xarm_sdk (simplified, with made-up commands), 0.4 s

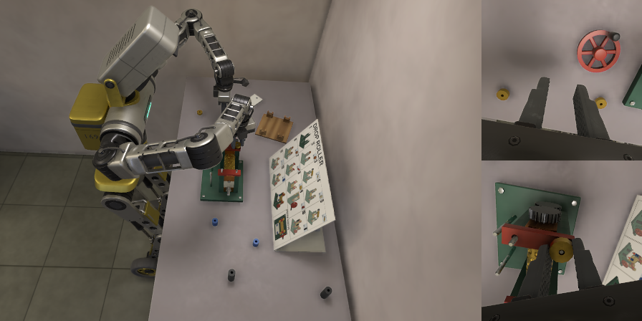R 422 12 175, 0 0 -100, 92 40 0, 25. L 360 221 151, 0 0 -100, 2 -100 0, 29. Base. Camera 393 -799 1166, 4 59 -80, 100 2 6
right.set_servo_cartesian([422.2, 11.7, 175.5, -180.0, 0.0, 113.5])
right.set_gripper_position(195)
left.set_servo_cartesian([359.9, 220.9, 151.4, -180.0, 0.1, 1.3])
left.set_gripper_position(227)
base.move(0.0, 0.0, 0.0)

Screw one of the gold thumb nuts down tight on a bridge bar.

right.set_servo_cartesian([422.1, 11.7, 175.4, -179.9, 0.0, 92.0])
right.set_gripper_position(0)
left.set_servo_cartesian([359.9, 221.1, 151.9, -180.0, 0.0, 1.3])
base.move(-0.1, 0.0, 0.0)
